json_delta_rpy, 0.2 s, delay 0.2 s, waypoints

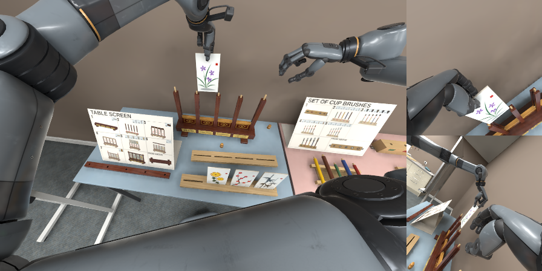R 499 -402 453, 24 43 -87, 44 75 49, 31, tips 17 23 124, 26 70 124, 6 70 124, -13 40 67. L 653 -147 472, 3 -4 -100, -92 39 -4, 0, tips 17 -40 123, 24 -55 124, 6 -54 124, -14 -43 56. Base. Head -12 55. Camera 121 -16 723, 56 -12 -82, -21 -98 0

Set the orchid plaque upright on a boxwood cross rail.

{"right": {"position": {"x": -0.6, "y": 0.5, "z": 0.5}, "rotation": {"roll": 0.1, "pitch": 0.2, "yaw": 0.0}, "thumb": {"thumb_x": 0.1, "thumb_y": 0.2, "thumb_z": 0.0}, "index": {"index_x": 0.2, "index_y": 0.5, "index_z": 0.0}, "ring": {"ring_x": -0.2, "ring_y": 0.0, "ring_z": -0.2}}, "left": {"position": {"x": 3.1, "y": 6.9, "z": -6.5}, "rotation": {"roll": -2.0, "pitch": -0.1, "yaw": -1.5}, "thumb": {"thumb_x": 4.5, "thumb_y": -31.0, "thumb_z": -16.0}, "index": {"index_x": -2.0, "index_y": 18.9, "index_z": -9.0}, "middle": {"middle_x": 0.0, "middle_y": 16.5, "middle_z": -8.9}, "ring": {"ring_x": 0.2, "ring_y": 0.9, "ring_z": -0.1}}, "base": {"forward": 0.1, "left": 0.0, "turn_left": 0.0}}
